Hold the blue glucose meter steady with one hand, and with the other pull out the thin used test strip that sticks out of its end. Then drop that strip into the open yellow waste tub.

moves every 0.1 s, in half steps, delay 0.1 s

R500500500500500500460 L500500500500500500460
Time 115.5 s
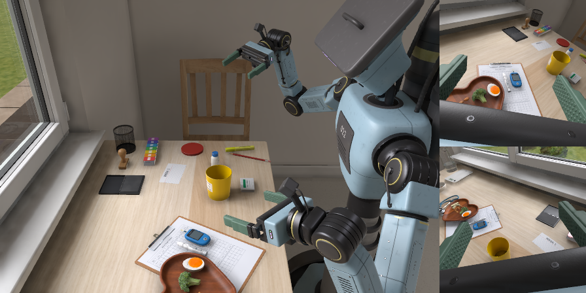C530 R511606558428529437432489573110e579657609 L512625407435531569574503568110e582675370

R498502492501498502460 L498506504499500498460
R494508478504494502460 L494516513498498497460
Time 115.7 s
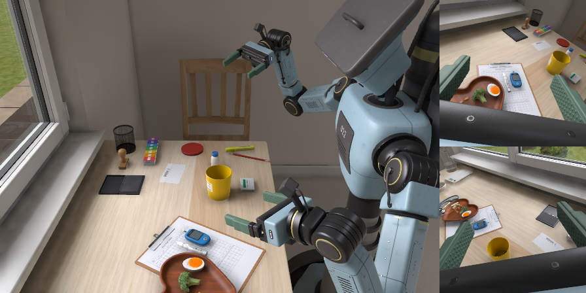C530 R511606557428529437431488572084e579657608 L512625407435532569574503568082e582675370

R486514454507488503460 L487530524497496495471
R482522432510480505460 L480544536496494493500
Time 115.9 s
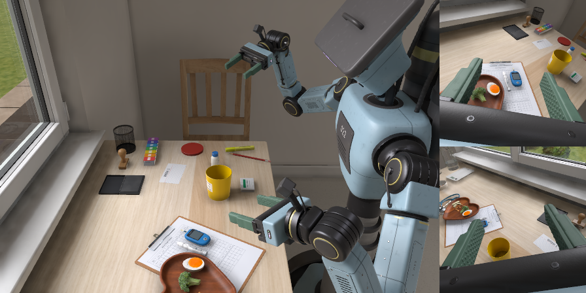C530 R510607553431530435429486569063e577657608 L511628409435533568573502569060e582676371

R478528418514476508469 L473558544492492491500
R475532410515474509500e452506468 L473566552491492489500
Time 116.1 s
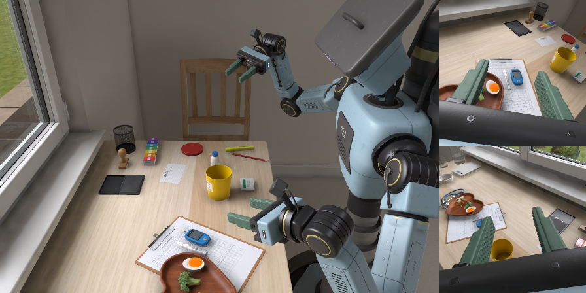C530 R507610545436532430424480561034e573657606 L508634414434537565571502571060e583678373

R476536407515472509500e447510460 L472568554491492489500
R476538407517470508500 L473570556493490488500
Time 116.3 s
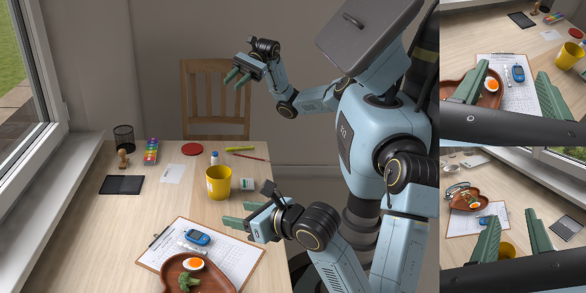C530 R504615532444535425417473549032e568658601 L504643421434543561568501573060e583680375

R477540409517470508500 L473570556492490486500
R478540410515470509500 L473570556490490487500e489518532
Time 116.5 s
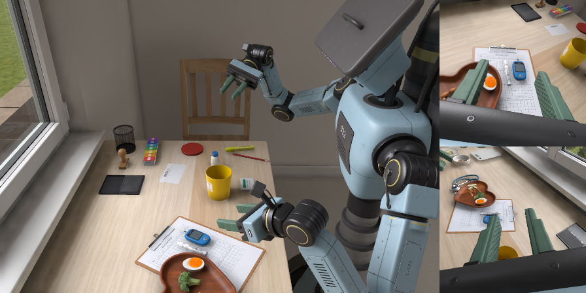C530 R502618524450537422414469540032e562658597 L502649426434547558566500575060e583681378

R477542413515470509500 L475570555490490487500e488520538
R477542416517470508500 L475570555490492487500e486520539
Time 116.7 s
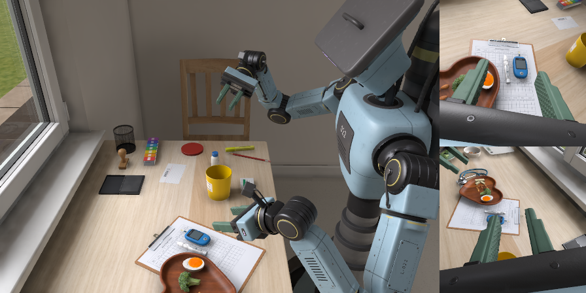C530 R500623515458540419411464528032e557659592 L499657432434552554563500578060e581684382

R478544418517472508500 L477570554490492487500
R477544420515472509500 L478570556492490486500
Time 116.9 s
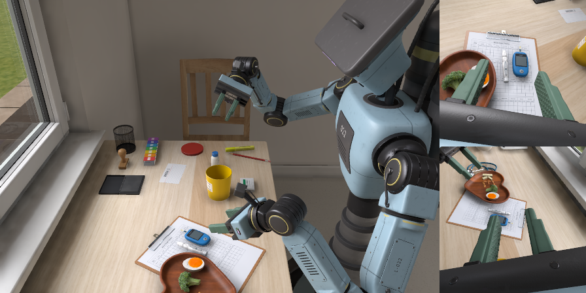C530 R497629503467545417410458513032e552659586 L496666439435559549560500580060e580685386

R477546425515472509500 L480570555493490488500
R478546429518470510500 L480570555491490489500
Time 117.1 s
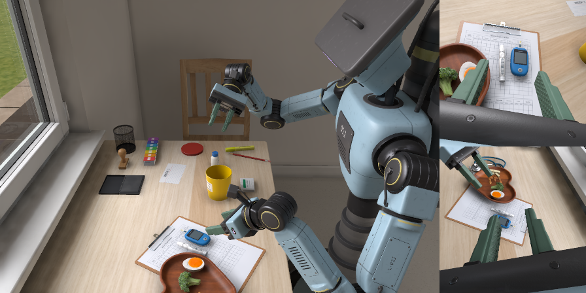C530 R494634495475549417411455500032e548659580 L493674445436563545557499582060e578687391

R477544432517472508500 L480566552490492487500
R479542438514474508500 L483560548491492489500
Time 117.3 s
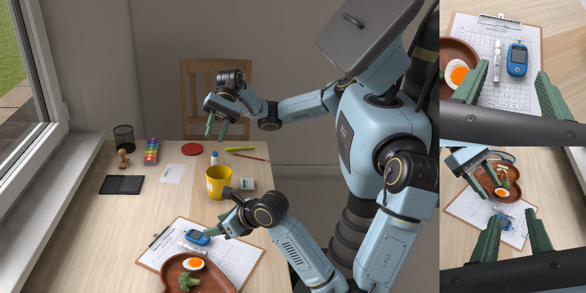C530 R493637490480553417412453491032e544657575 L492679450437566541555500584060e576689395

R484534451511478507500 L486548539495492491500
R489524467509484506500 L492532529496494493500
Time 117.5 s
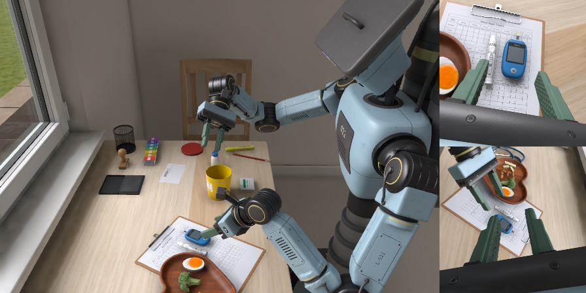C530 R490642483487557419415451479032e541656570 L490685455439570537551500586060e575690400

R492514484 L496518516
R497506495501498502500 L499508505
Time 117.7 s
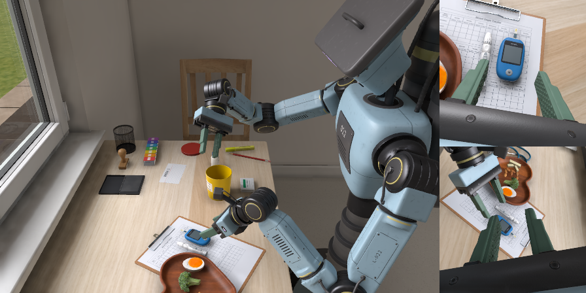C530 R490643482488557419416450477032e540656568 L489687456439571536551500586060e574690401

hold
hold
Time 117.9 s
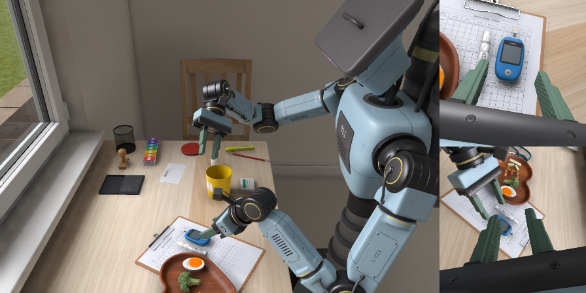C530 R490643482488557419417450477032e540656568 L489687456439571536551500586060e574690401

R500498500 L500502500500500500492
L493510504
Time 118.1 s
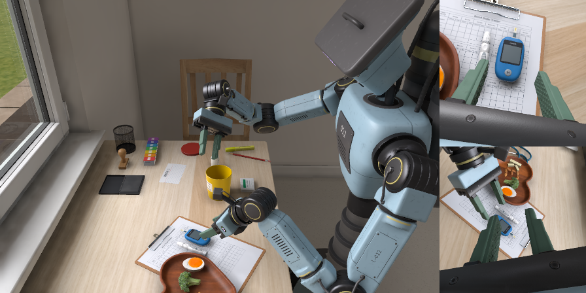C530 R490643482488557419416450477032e540656568 L489687456439571536551500586055e575690401

L485520509
L476534515
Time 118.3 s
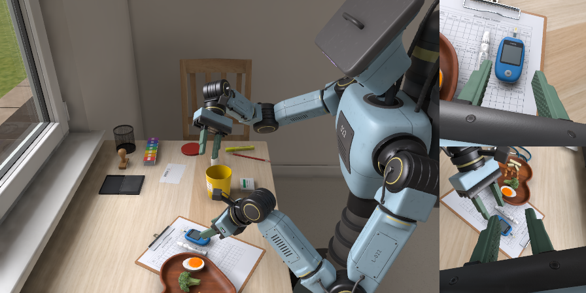C530 R490643482488557419416450477032e540656568 L488689457439571536551500586052e574690402

L474544516e501508521
L480540513
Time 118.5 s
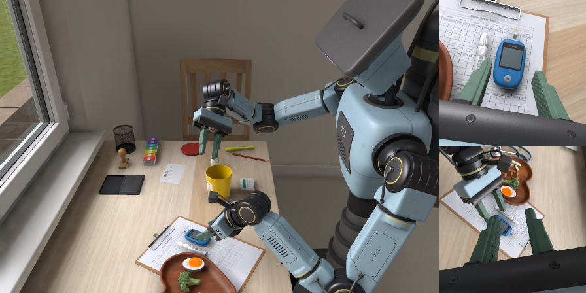C530 R490643482488557419416450477032e540656568 L485694459439571536551500586052e574691404

R500500500 L488532507
L493526504
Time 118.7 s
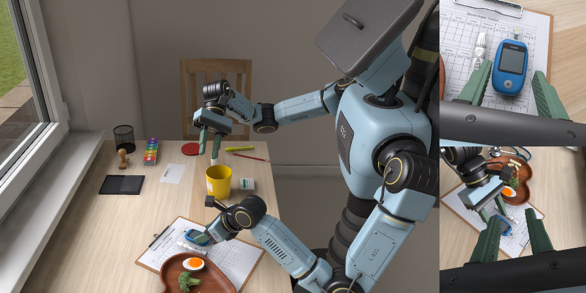C530 R490643482488557419416450477032e540656568 L483697460439571536551500586052e575692405

L495520503
L497510502
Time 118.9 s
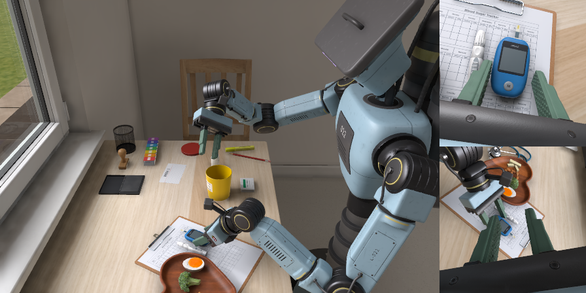C530 R490643482488557419416450477032e540656568 L483700460439571536551500586052e575692406

hold
hold
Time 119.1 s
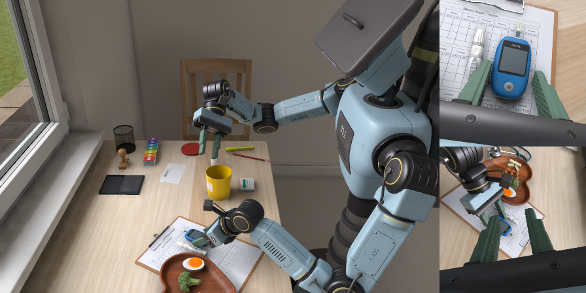C530 R490643482488557419416450477032e540656568 L483700460439571536551500586052e575692406

L500500500500500500494
hold
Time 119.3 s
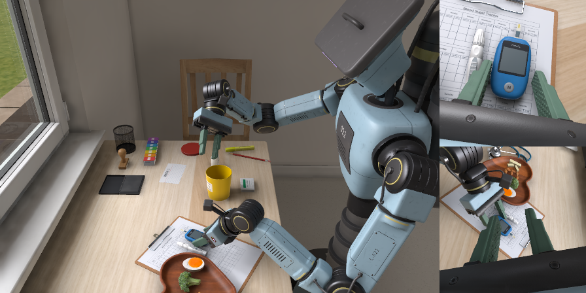C530 R490643482488557419416450477032e540656568 L483700460439571536551500586050e575692406

hold
L500500500500500500494
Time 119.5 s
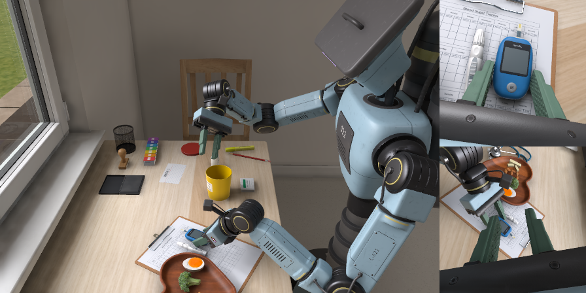C530 R490643482488557419416450477032e540656568 L483700460439571536551500586047e575692406

hold
hold
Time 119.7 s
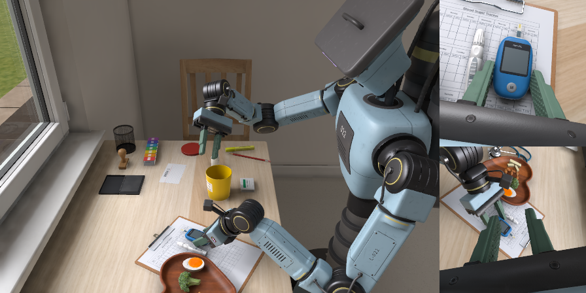C530 R490643482488557419416450477032e540656568 L483700460439571536551500586046e575692406

R499500498 L502498499
R497504495503496501500 L502484496498500501500
R493508488505492501500 L503464493495502503500
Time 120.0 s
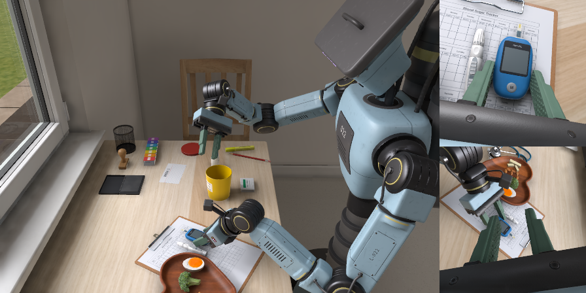C530 R489644481490558419417450474032e540655567 L483698460439571536551501586046e575692405

R486516478508486505500 L507438484490506506500
R482522471510482505500 L514422477484510508500
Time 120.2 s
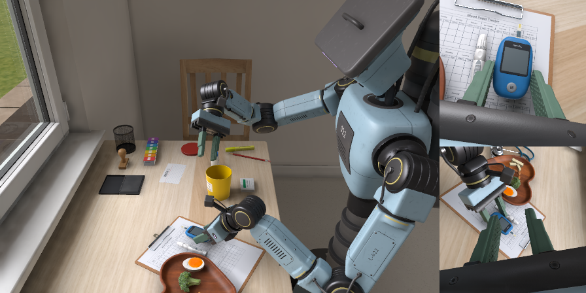C530 R488646478493561421420450468032e538654565 L484691458438570534553506584046e573690404

R477524467511478507500 L521422469477512512500
R474528465514476508500 L524432467472514515500
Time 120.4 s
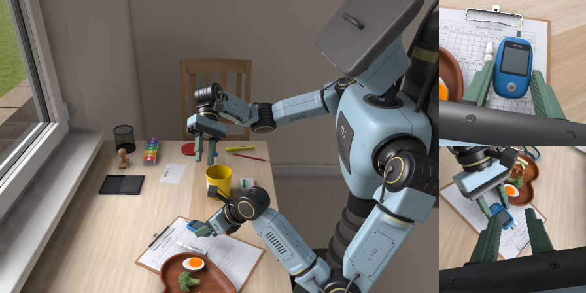C530 R486648476497563423423450461032e536651560 L486684455436571531556514582046e570688400

R471528464515474509500 L525440464470516516500e486476462
R472530466515474509500 L524442462470516516500e487476463
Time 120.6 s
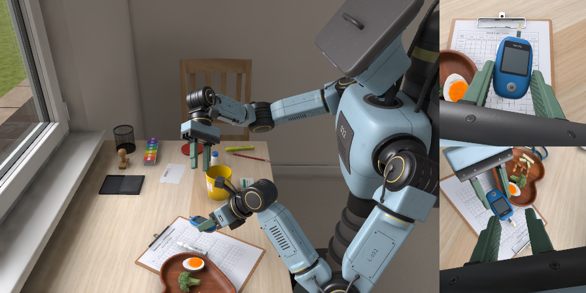C530 R482652471504569427431450449032e533647554 L489676450433570526560530575046e568685396

R475536464512480509500 L522444463472514515500
R483542461510486505500 L521446469473514514500
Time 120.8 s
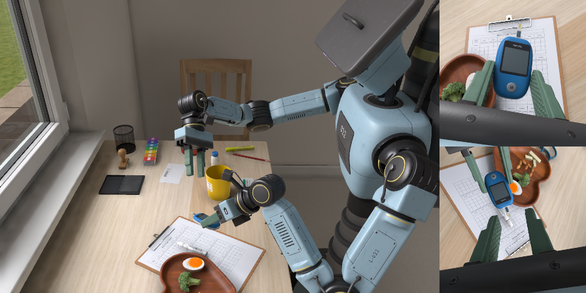C530 R480656467507572431436450442032e531644548 L492670447430568522561541568046e567682391

R491534466505492504500 L516460476481510511500
R497526476501496502500 L511474484488506507500e493476469
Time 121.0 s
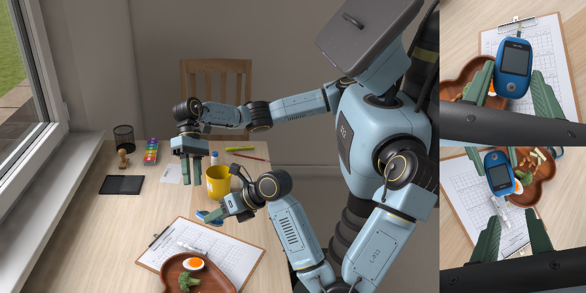C530 R479659463509573432438451439032e531643544 L494666444428567520562547563046e565679388

R500514488 L505486492493504504500e494482478
Le496492490
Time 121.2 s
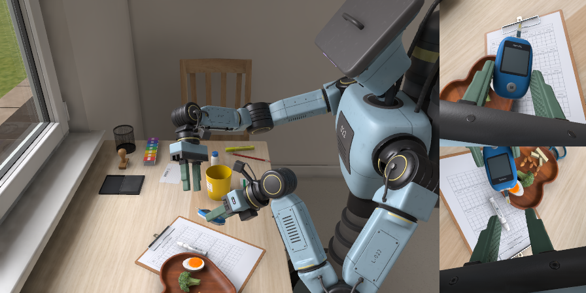C530 R479661462509573432438451439032e531643543 L494665444428566520562549561046e565677385

hold
hold
R505508492501500502500
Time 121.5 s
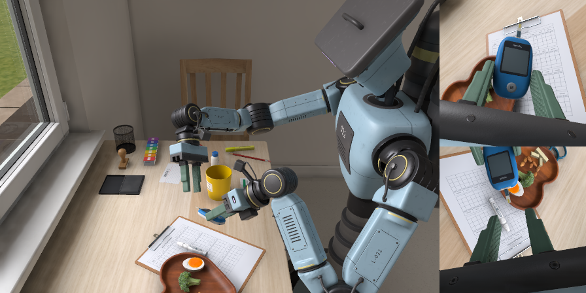C530 R479660462509573432438451439032e531643543 L494665444428566520562549561046e565677385

R507520481502498503500
R511530472502496503500
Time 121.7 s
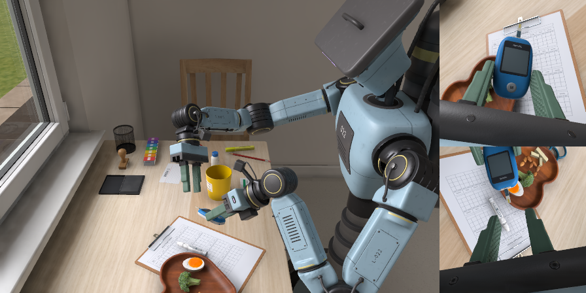C530 R480662460508573433439450438032e531644542 L494665444428566520562549561046e565677385

R513532468501496502500
R512528469501498502500
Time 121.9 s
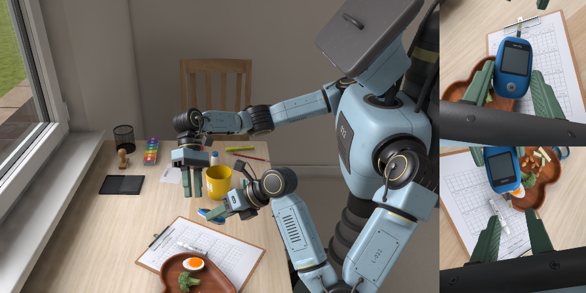C530 R481665458509574433440450437032e532646540 L494665444428566520562549561046e565677385

R507522477
R503512486
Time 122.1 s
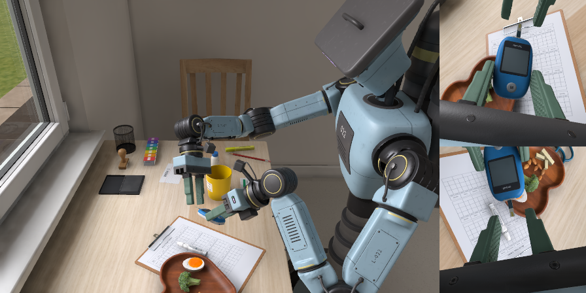C530 R482668455509574433441450437032e532647538 L494665444428566520562549561046e565677385

hold
hold
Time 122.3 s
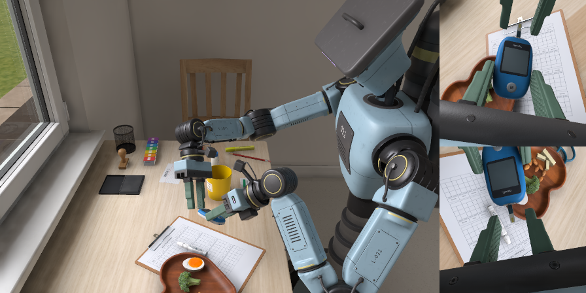C530 R482669454509574433441450437032e532647538 L494665444428566520562549561046e565677385

hold
R501500502500500500468
hold
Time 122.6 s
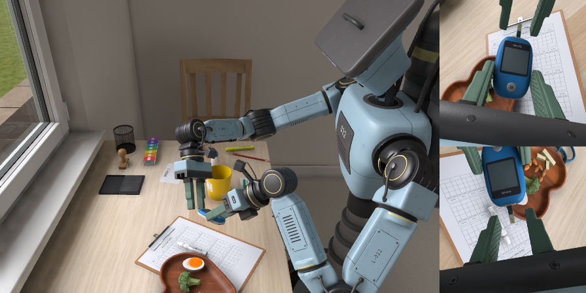C530 R482669454508574433441450437032e532647538 L494665444428566520562549561046e565677385

R500502500
hold
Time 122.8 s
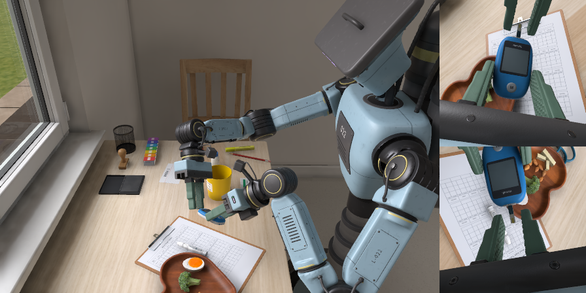C530 R482669454508574433441450437005e532647538 L494665444428567520562549561046e565677385

hold
hold
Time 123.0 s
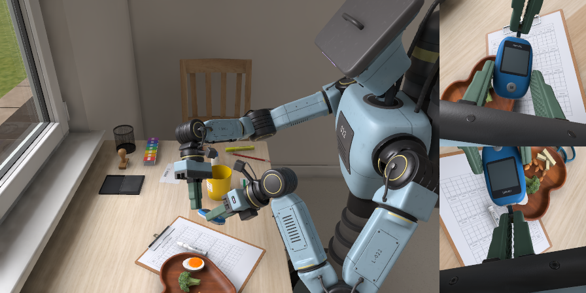C530 R482669454509574433441450437004e532647538 L494665444428567520562549561046e565677385

R497500502
R493500507
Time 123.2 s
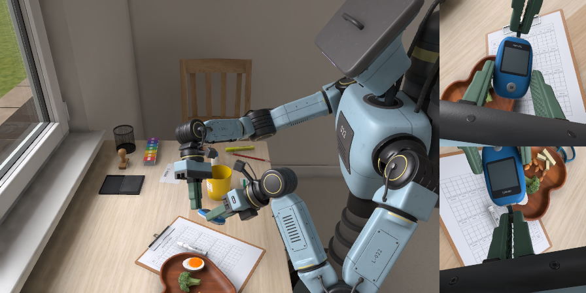C530 R482669454509574433441450437004e532647538 L494665444428567520562549561046e565677385

R488500512
R485500514
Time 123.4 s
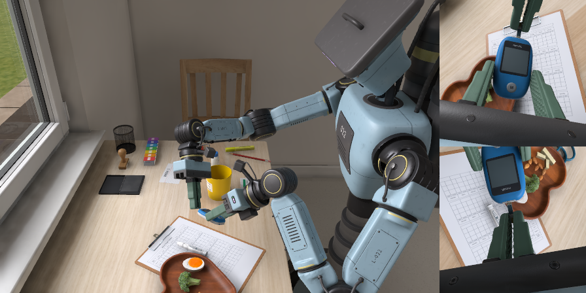C530 R481669455509574433441450437004e532646538 L494665444428566520562549561046e565677385

R483500515
R483500515
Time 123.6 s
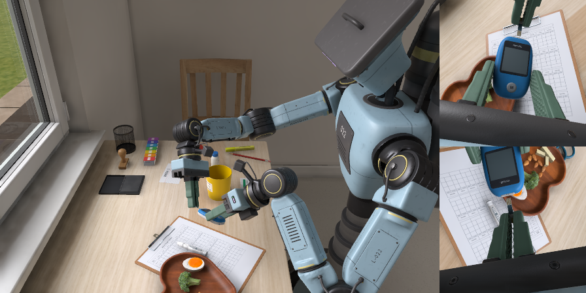C530 R479669457509574433441450437004e532646538 L494665444428566520562549561046e565677385

R486500511
hold
